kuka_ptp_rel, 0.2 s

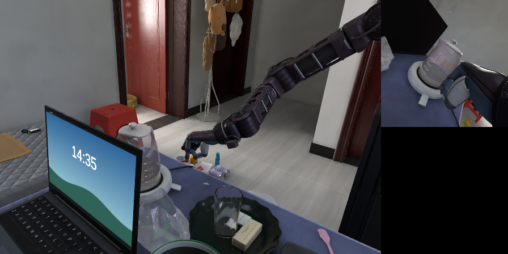R joints -7 53 -11 90 -12 -64 103, 413 -528 113, 27 -29 -92, 33 -87 37, 0, tips 18 37 67, 14 40 105, 5 37 63, -8 34 55, -19 32 51. Torso joints 689. Camera 963 -85 512, -72 -57 -38, -63 78 3

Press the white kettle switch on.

PTP_REL {A1 -1.43, A2 0.87, A3 1.16, A4 3.13, A5 0.87, A6 -2.14, A7 -0.38}
